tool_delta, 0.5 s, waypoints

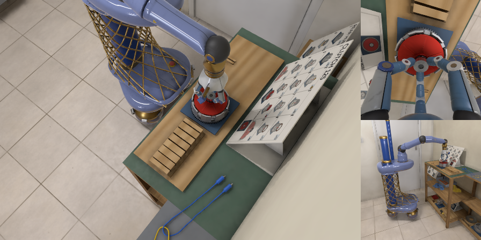R 63 911 508, -1 100 0, -56 -1 83, 26, tips 0 -22 145, 20 10 145, -17 8 144. Base. Camera 1838, -4 91 41, 100 5 0

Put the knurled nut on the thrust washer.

R500499500500500573484t499517492i484489491m516489490 B500500500
